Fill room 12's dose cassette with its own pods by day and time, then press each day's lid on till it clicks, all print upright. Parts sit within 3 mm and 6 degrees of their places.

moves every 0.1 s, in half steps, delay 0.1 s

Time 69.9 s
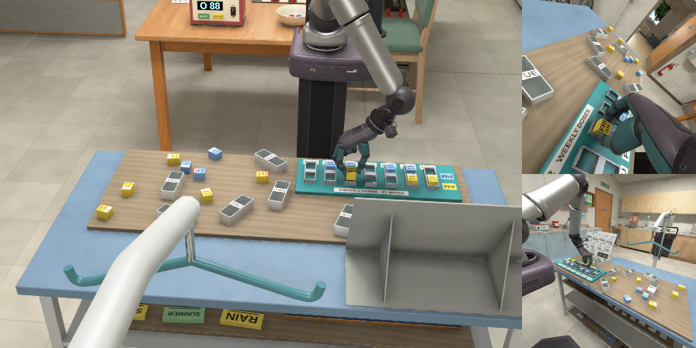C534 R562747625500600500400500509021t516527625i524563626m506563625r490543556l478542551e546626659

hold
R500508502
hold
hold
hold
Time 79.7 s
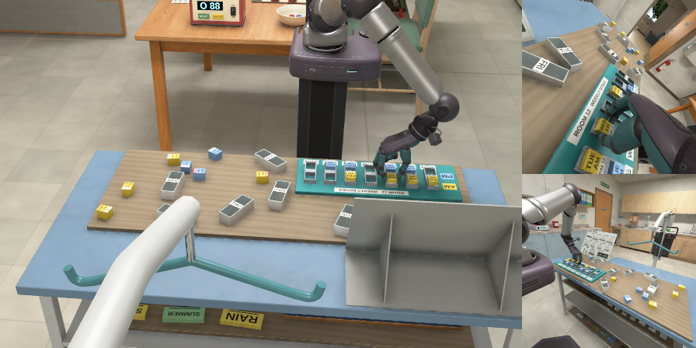C534 R590750622500600500401500512021t515528625i524564626m507564625r490543556l478542551e562637653

hold
Rt501510497i499494498m499496498
R498500502t500504499i500498499m500499499
Rt500499500i500501500m500501500
R498496502t500497500i500503500m500503500
R500484502t500495500i500505500m500505500
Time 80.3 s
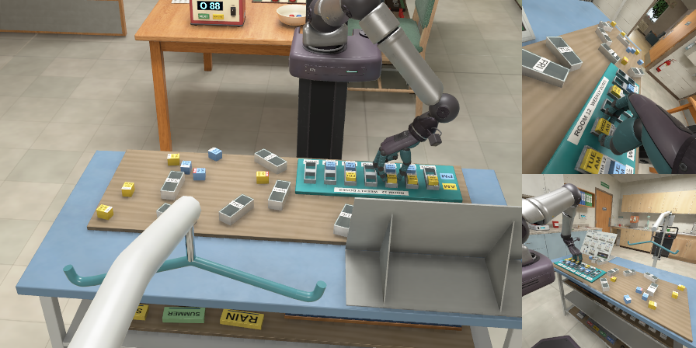C534 R590750622501600500401501512024t515526625i524565626m507566625r490543556l478542551e563637653

R498472502t500499500m500502500r500499502l500499501
R493460503t500495500i500508500m500506500r500498504l500499504
R483452504i499505500r500499503l501497504
R461452508t500497500r500499506l501499505
R436454512l501500502
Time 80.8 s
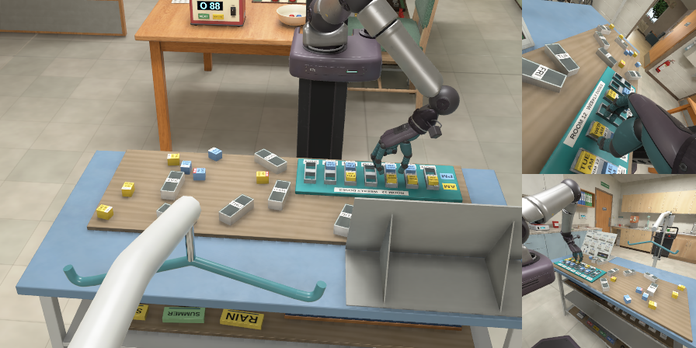C534 R588744623501600500401501512038t515520625i524573626m506573625r490542559l478539554e561633655

R404466517l500500502
R377480519r500500502l500500502
R355492523r500500502
R345496525500498500500l501500502
R340498528
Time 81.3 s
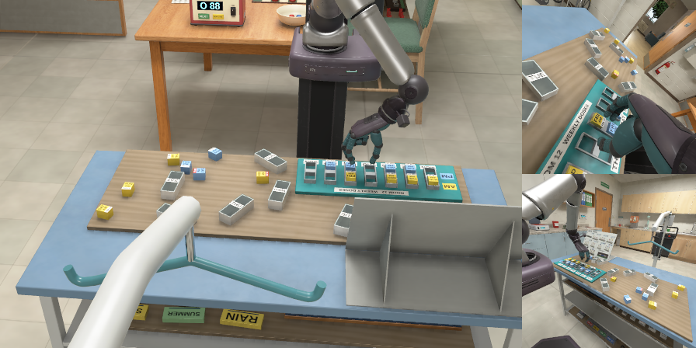C534 R566739626501600500401501512038t515520625i523574626m506574625r490541565l478539558e548623661

R340498528r500499501
R340498528l500500501
R340498528
R338500527500500502500
R338500527
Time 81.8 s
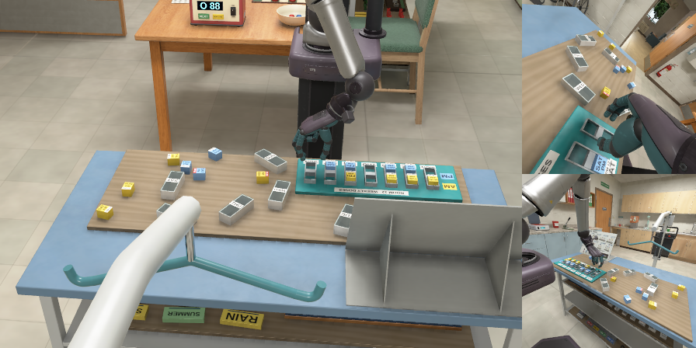C534 R532739631501600500401501511038t515520625i523574626m506574625r490540566l479539560e531615670

R338498527
R340498528
R340498528
R340498526
R339498525500498500500
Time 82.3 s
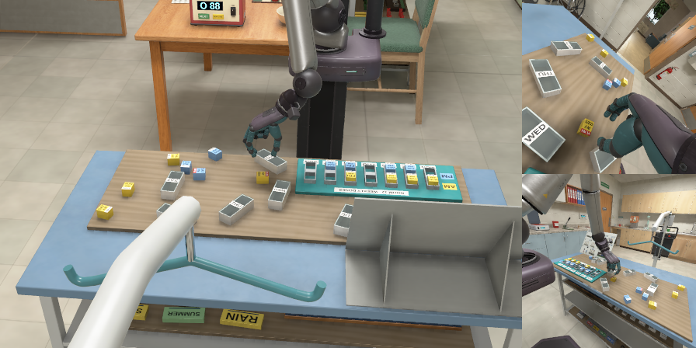C534 R498739636500600500401500511038t515520625i523574626m506574625r490540566l479539560e518611679

R339500525
R340506528
R342514526
R351520526498500502500
R364522523
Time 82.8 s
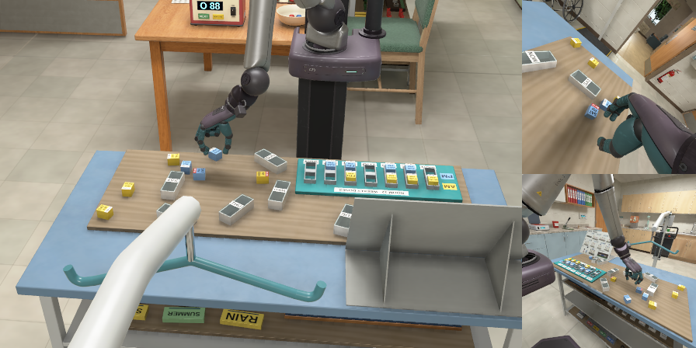C534 R465740641501600500400501510038t515520625i523574626m506574625r490540566l479539560e505613687

R393522519
R423522513
R457520509
R481518504
R495514503
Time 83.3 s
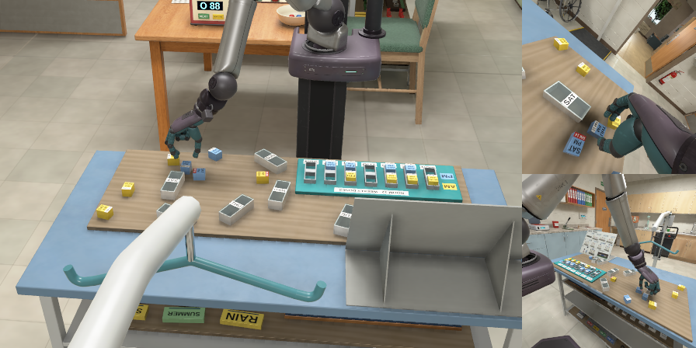C534 R446745644501600500400501510038t515520625i523574626m506574625r490540566l479539560e496620689

R500510500
hold
hold
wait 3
R503498503
R505498503
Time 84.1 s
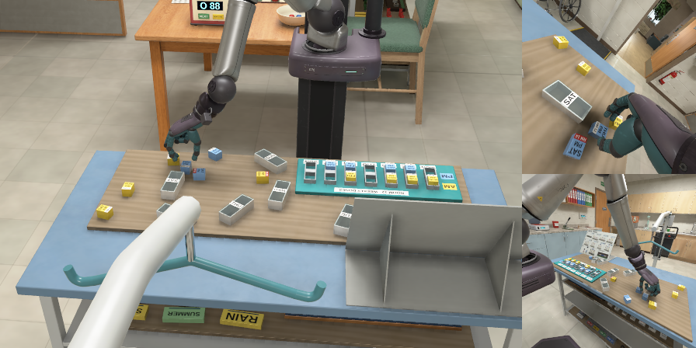C534 R445747644500600500400500510038t515520625i523574626m506574625r490540566l479539560e495622688

hold
R504498501
hold
hold
R500520500
R500538500502498500500t500506500i500494500m500495500
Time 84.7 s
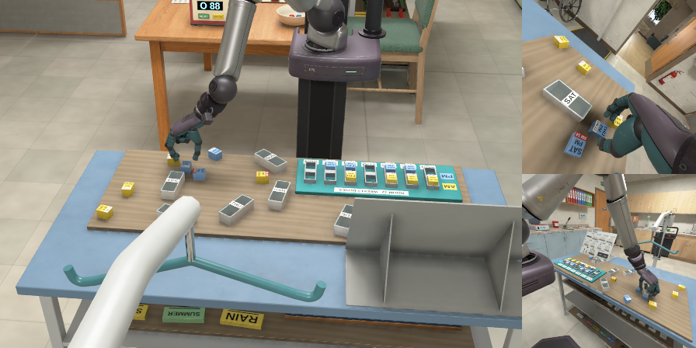C534 R446747644500600500400500510038t515520625i523574626m506574625r490540566l479539560e495621688

R500540502
R500528502t500505500i500494500m500495500
R502512502500500502500t500505500i500493500m500495500
Rt500505500i500494500m500495500
Rt500505500m500495500
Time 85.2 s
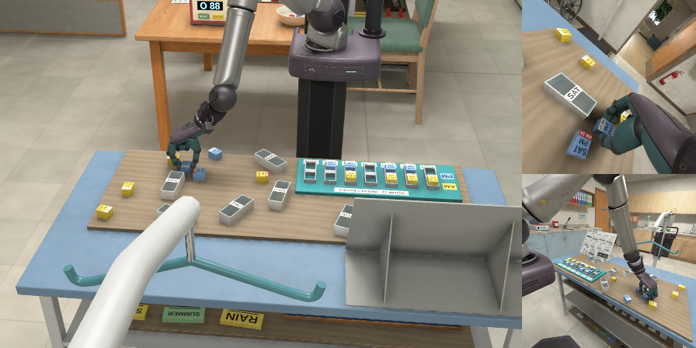C534 R446753644500600500400500509024t515527625i523565626m506567625r490540566l479539560e494626685

Rt500502499m500499500
Rt501507498i500494498m500498499r500500499l500500499
Rt501512497i499492498m500496498r500500497l501500497
R502488500t501514496i499492497m499494497
R502472500r500500497l501501497
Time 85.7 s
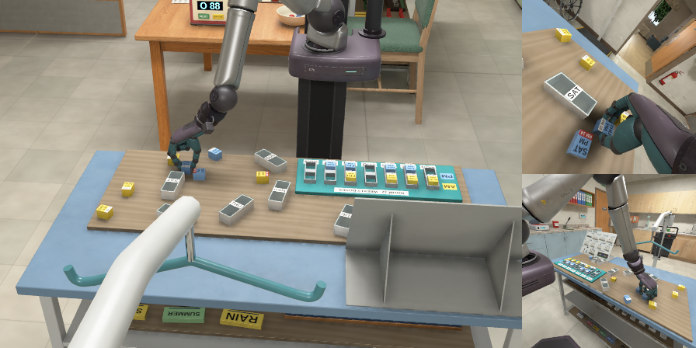C534 R446753644500600500400500509022t515528625i524564626m507565625r490540564l479539558e494626685

R506452501500498500500t502514496i499491497r500500497l501500498
R514442501500492500500l500500498
R531438501500478500500i499492498m500495499r500500497l500500498
R552440497500464500500
R579454497500446500500r500501497l500501498
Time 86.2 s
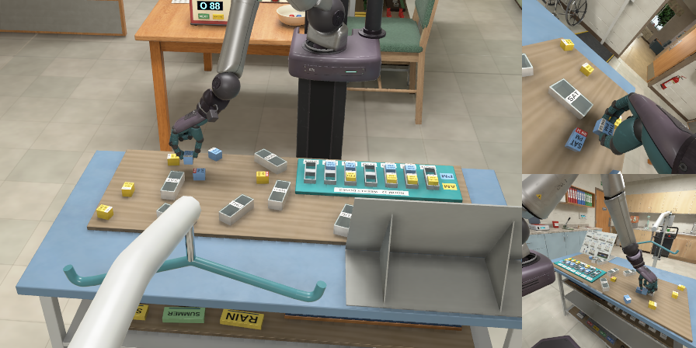C534 R449743643500600500400500502021t515528624i524564626m506565625r490540560l479540554e497619689

R601472496500432500500
R620488496500420498500
R632496497500412498500i498491498m500494498r500501498l500501498e512468540
R636498496500408498500e491480549
R638500496500408498500e476490554
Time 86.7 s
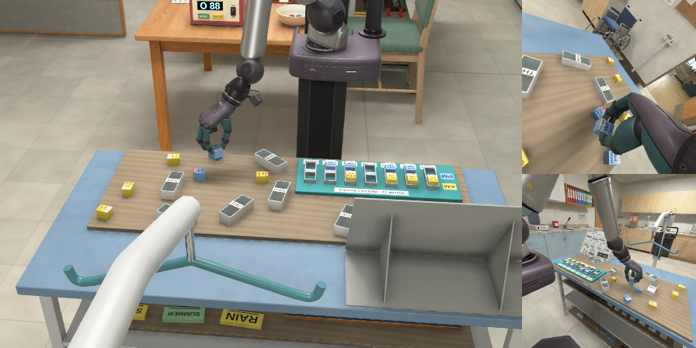C534 R471739642499600501413500451021t515528624i524564626m506565625r490541557l478541552e505609695

R637498494498408498500r499502499
R637498494498408498500
R635498493498406500500
R635500493498406500500
R635500493498406500500
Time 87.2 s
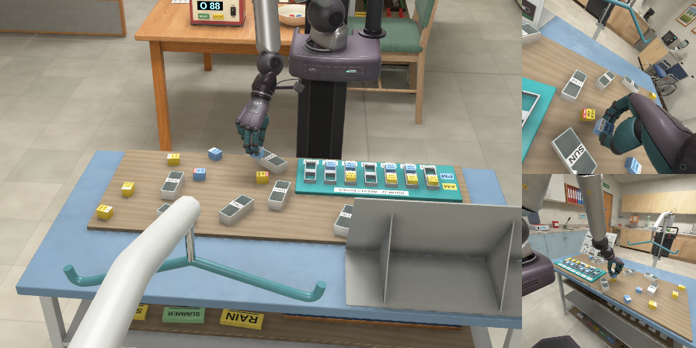C534 R500739641499600501462501408021t515528624i524564626m506565625r490543556l478542551e500608705

R635498493500408498500
R635498493500408498500
R633498493500408498500
R633500491498406498500
R633500491498406498500
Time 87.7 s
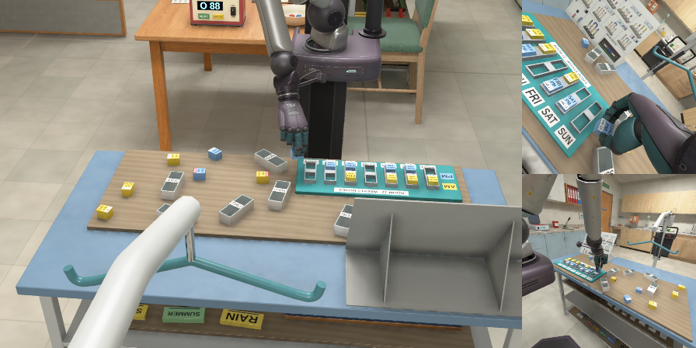C534 R528739640499600501528501404021t515528624i524564626m506565625r490543556l478542551e494611706

R633500491498408498500
R635498493498408500500
R635498493498408500500
R633500493500408498500e515546415
R626502494500414498500e524548411
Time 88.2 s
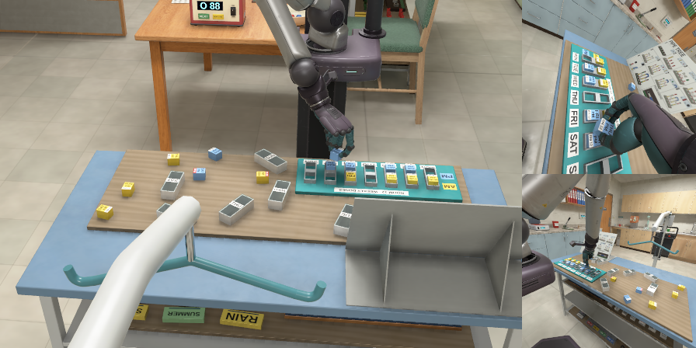C534 R556739638499600500582501443021t515528624i524564626m506565625r490543556l478542551e492620695

R614504495500422498500
R591508498500438498500
R566514500500456498500
R537518500500474500500
R518518502
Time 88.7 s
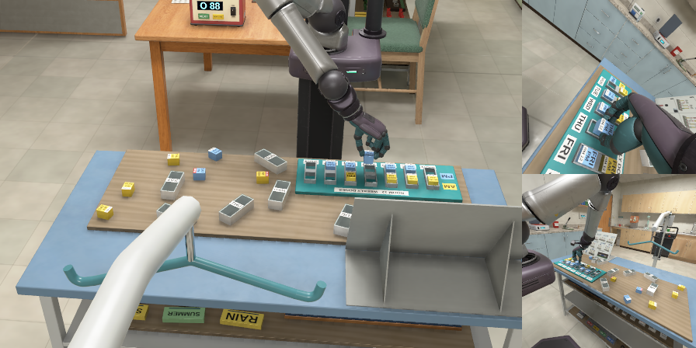C534 R577741637500600501599500487021t515528624i524564626m506565625r490543556l478542551e498629678

R504514501
R502510502498500498500
R500506500
hold
hold
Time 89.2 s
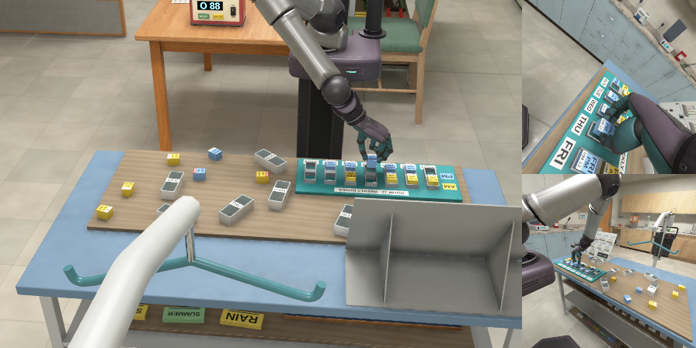C534 R578744637500600500600500491021t515528624i524564626m506565625r490543556l478542551e498632675

hold
hold
hold
R497500503
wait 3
R500498502
hold
hold
R498506502502504498500
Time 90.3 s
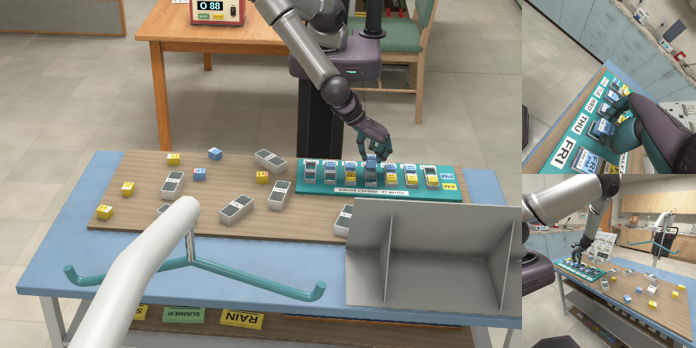C534 R578744637500600500600500490021t515528624i524564626m506565625r490543556l478542551e498633675

R498512502503506497500
R498520502
R497522503
R499526504
R500524502
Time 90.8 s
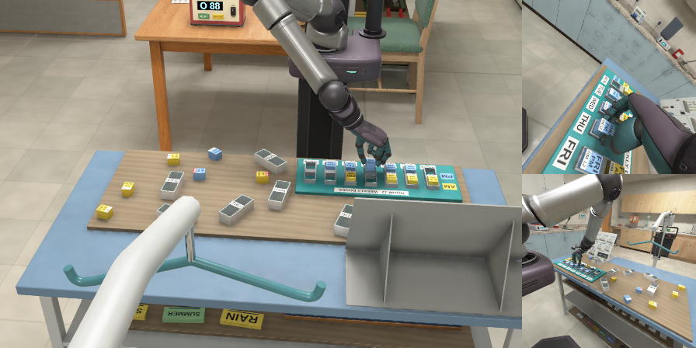C534 R577747637502600502599498488021t515528624i524564626m506565625r490543556l478542551e497635674

R500518502
hold
hold
R500500502
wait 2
R500500502t501507499i499495499m500497499
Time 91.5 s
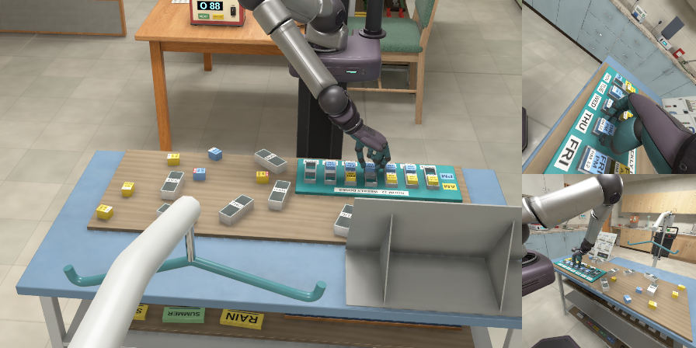C534 R577750637502600501599498488021t515528624i524564626m506565625r490543556l478542551e496638673

Rt500501500i500499500m500499500
Rt500498500i500502500m500502500
R500496502t500496500i500504500m500505500
R500486502t500494499i500510499m500507499r500499502l500499501
R500474502500502500500t500498500i500504499m500502500l501498503
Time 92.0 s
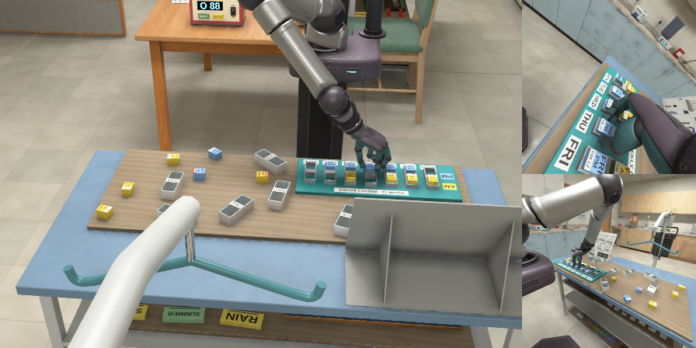C534 R577750637502600501599498488028t515524624i523567626m506568625r490543556l478542551e496638673

R493460503500504500500t500496500i500506499m500504500r500498506l501498505
R485452505500508500500t500498500i500502500r500499504l500499503
R465450511500520500500r500497504l500500502
R441454515500534500500r500498503l500500502
R411468523500550500500r500499503
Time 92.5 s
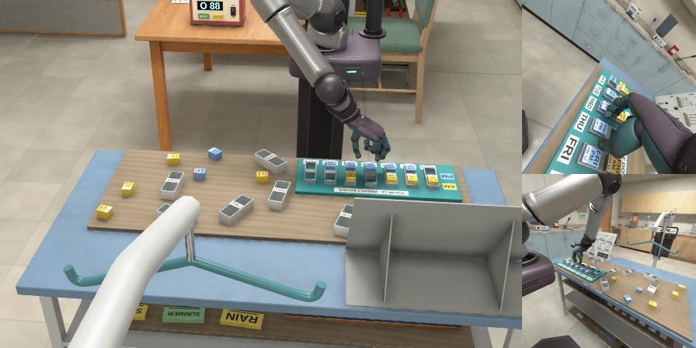C534 R574742638502600501598499481038t515520624i524574626m507573625r490540562l478539556e495632678

R385482529500564500500
R363494533500574500500l501500502
R352500537500582500500r500501501
R348500538500584500500r500501501
R348500538500586502500r500501501l500500501
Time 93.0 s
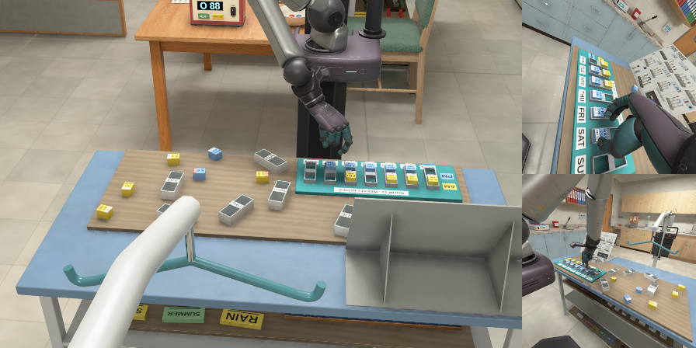C534 R548739643503600500577498436038t515520624i524574626m507573625r490540565l479539558e486622701

R348500538502586502500
R348500538502586502500
R348500538502586502500
R348500538502586502500
R348500538502586502500
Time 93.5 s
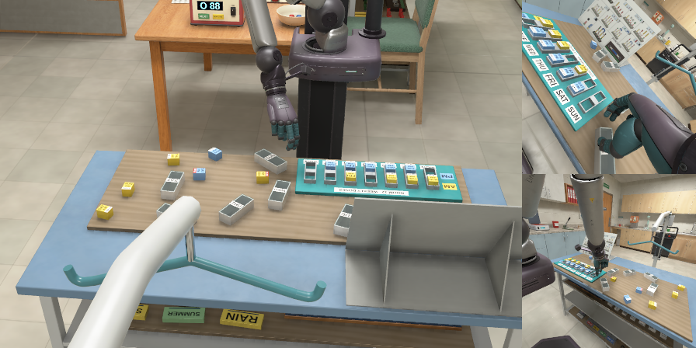C534 R516739651502600500525499403038t515520624i524574626m507573625r490540566l478539559e484617723

R348502538502584502500
R348508538502584502500e510488521
R350516536502584502500
R359520534502580502500
R372524531502574502500
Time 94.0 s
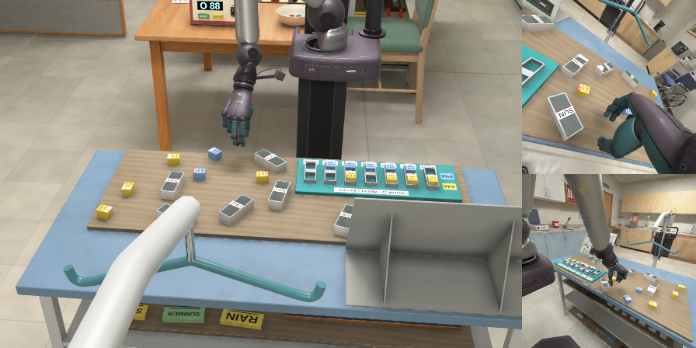C534 R484741658501600500464500407038t515520624i524574626m507573625r490540566l478539559e487613731

R398524524502558502500
R427524516502542500500
R459520509500524500500
R483518504
R496514501
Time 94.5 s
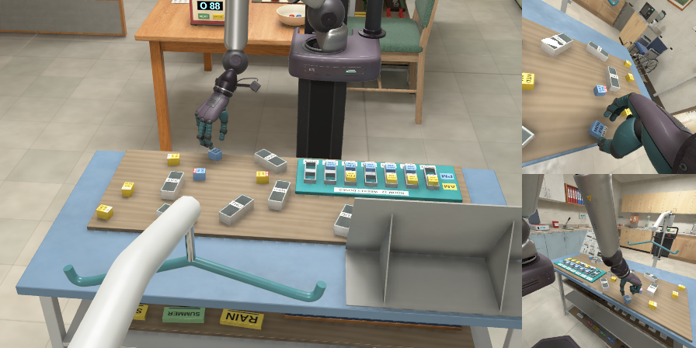C534 R466745662501600500434501425038t515520624i524574626m507573625r490540566l478539559e485615726

R500510500
R502506500
hold
hold
hold
hold
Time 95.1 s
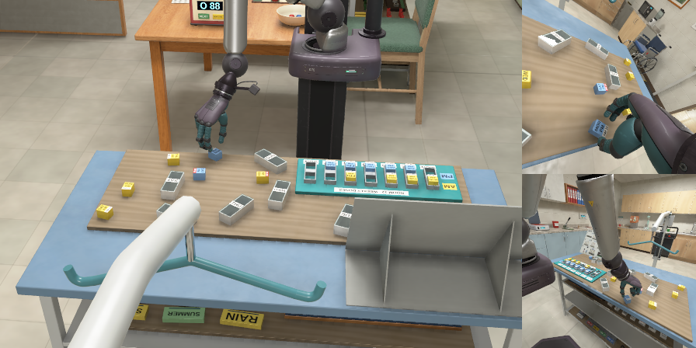C534 R466747662501600500433500425038t515520624i524574626m507573625r490540566l478539559e483618726

hold
hold
R502498498
hold
hold
R502500500
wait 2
R500518500502500502500
R500534498t500504500i500494500m500495500
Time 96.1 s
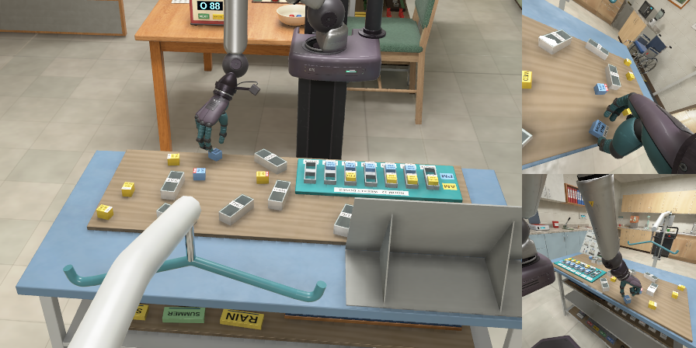C534 R466748662501600500433500425038t515520624i524574626m507573625r490540566l478539559e483618726

R500536498
R500526498t500504500i500494500m500495500
R500514500t500503500i500494500m500495500
R502506502t500503500i500494500m500495500
Rt500503500i500494500m500495500
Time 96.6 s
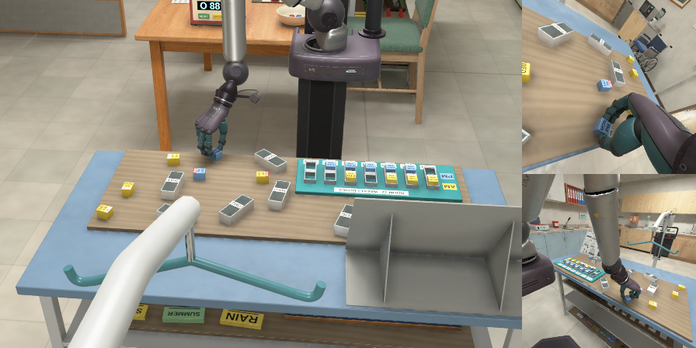C534 R465753662500600501433500425026t515525624i524565626m506566625r490540566l478539559e479623724

Rt500499500i500499499m500495500
Rt500503499i500497499m500499499
R502496500t501509498i499495498m500498498r500500498l501500499
R502486500t502514497i499494499m499497498r500500497l501500497e506490508
R502470500i499494498m499495498
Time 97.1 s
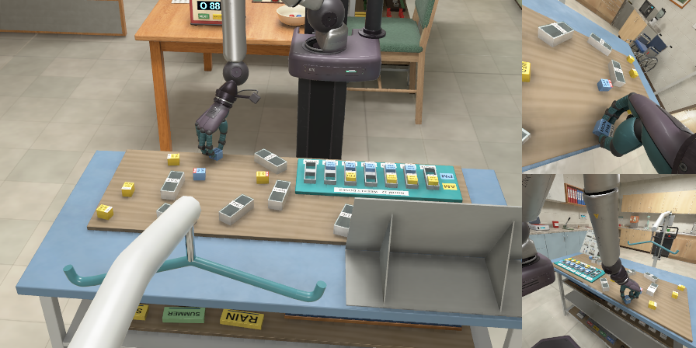C534 R466753662500600501433500425022t515526624i524563625m507564625r490540565l479539559e479623724

R508454500i499493498r500500497l501500497
R517442498500502502500t501512497i499492498m500494498r500500497
R538438494500506502500l500500498
R562442489500510500500r500500497l500500498
R594456482500516500500
